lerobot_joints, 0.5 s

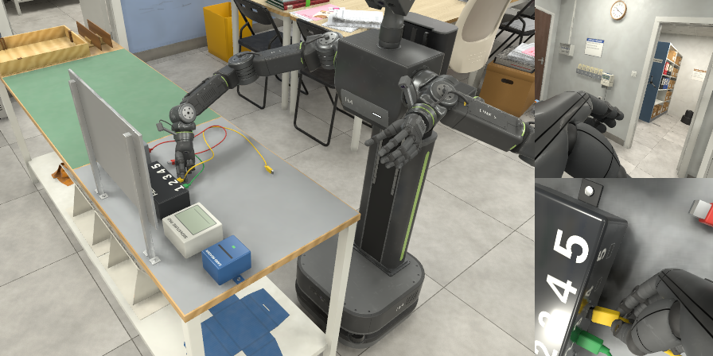R joints 64 52 -76 68 108 -52 112, 629 -262 40, 39 88 -27, 2 -31 -95, 0, tips 15 42 101, 18 57 107, 4 49 105, -8 32 49, -18 31 46. L joints -13 87 40 138 39 -67 121, 488 339 398, 81 -35 -46, -52 -79 -32, 81, tips 13 10 103, 18 -89 104, 3 -89 105, -11 -90 102, -24 -88 86. Torso joints 674. Base. Camera 1152 828 912, -50 -63 -60, -79 62 1
{"right_j1.pos": 63.7, "right_j2.pos": 51.5, "right_j3.pos": -75.5, "right_j4.pos": 68.3, "right_j5.pos": 108.2, "right_j6.pos": -52.3, "right_j7.pos": 111.7, "right_grip.pos": 0, "right_thumb_x.pos": 15.3, "right_thumb_y.pos": 41.6, "right_thumb_z.pos": 100.8, "right_index_x.pos": 17.5, "right_index_y.pos": 56.8, "right_index_z.pos": 106.7, "right_middle_x.pos": 3.5, "right_middle_y.pos": 48.8, "right_middle_z.pos": 105.2, "right_ring_x.pos": -7.9, "right_ring_y.pos": 31.8, "right_ring_z.pos": 49.4, "right_little_x.pos": -17.8, "right_little_y.pos": 31.4, "right_little_z.pos": 46.0, "left_j1.pos": -13.3, "left_j2.pos": 86.8, "left_j3.pos": 40.0, "left_j4.pos": 137.7, "left_j5.pos": 39.3, "left_j6.pos": -67.1, "left_j7.pos": 120.5, "left_grip.pos": 100, "left_thumb_x.pos": 12.6, "left_thumb_y.pos": 10.3, "left_thumb_z.pos": 103.3, "left_index_x.pos": 17.7, "left_index_y.pos": -89.0, "left_index_z.pos": 104.3, "left_middle_x.pos": 3.3, "left_middle_y.pos": -89.5, "left_middle_z.pos": 105.3, "left_ring_x.pos": -10.6, "left_ring_y.pos": -90.1, "left_ring_z.pos": 102.1, "left_little_x.pos": -23.6, "left_little_y.pos": -87.9, "left_little_z.pos": 85.7, "t1.pos": 674.0, "forward.pos": 0.0, "left.pos": 0.0, "turn_left.pos": 0.0}

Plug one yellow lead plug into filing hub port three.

{"right_j1.pos": 64.1, "right_j2.pos": 51.7, "right_j3.pos": -75.8, "right_j4.pos": 69.7, "right_j5.pos": 107.4, "right_j6.pos": -52.1, "right_j7.pos": 113.3, "right_grip.pos": 0, "right_thumb_x.pos": 18.4, "right_thumb_y.pos": 56.0, "right_thumb_z.pos": 92.7, "right_index_x.pos": 17.1, "right_index_y.pos": 45.9, "right_index_z.pos": 104.4, "right_middle_x.pos": 3.7, "right_middle_y.pos": 40.8, "right_middle_z.pos": 100.8, "right_ring_x.pos": -8.0, "right_ring_y.pos": 31.8, "right_ring_z.pos": 49.5, "right_little_x.pos": -17.6, "right_little_y.pos": 31.5, "right_little_z.pos": 46.0, "left_j1.pos": -13.3, "left_j2.pos": 86.8, "left_j3.pos": 40.0, "left_j4.pos": 137.7, "left_j5.pos": 39.3, "left_j6.pos": -67.1, "left_j7.pos": 120.5, "left_grip.pos": 100, "left_thumb_x.pos": 12.6, "left_thumb_y.pos": 10.3, "left_thumb_z.pos": 103.3, "left_index_x.pos": 17.8, "left_index_y.pos": -89.0, "left_index_z.pos": 104.3, "left_middle_x.pos": 3.3, "left_middle_y.pos": -89.5, "left_middle_z.pos": 105.3, "left_ring_x.pos": -10.6, "left_ring_y.pos": -90.1, "left_ring_z.pos": 102.1, "left_little_x.pos": -23.6, "left_little_y.pos": -87.9, "left_little_z.pos": 85.7, "t1.pos": 674.0, "forward.pos": 0.1, "left.pos": 0.0, "turn_left.pos": 0.0}
